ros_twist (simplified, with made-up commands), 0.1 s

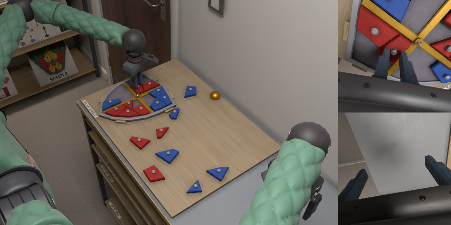R 622 -581 272, 0 0 -100, 0 100 0, 110. L 689 239 62, 0 0 -100, -94 -35 0, 20. Base. Camera 82 -834 1084, 42 58 -70, 81 -59 -1

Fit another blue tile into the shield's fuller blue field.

right_twist: {linear: {x: -0.003, y: 0.000, z: 0.002}, angular: {x: 0.00, y: 0.00, z: 0.00}}
right_gripper: {position: 0.110}
left_twist: {linear: {x: 0.086, y: -0.070, z: 0.037}, angular: {x: 0.00, y: -0.02, z: -0.35}}
left_gripper: {position: 0.025}
cmd_vel: {linear: {x: 0.000, y: 0.000}, angular: {z: -0.01}}
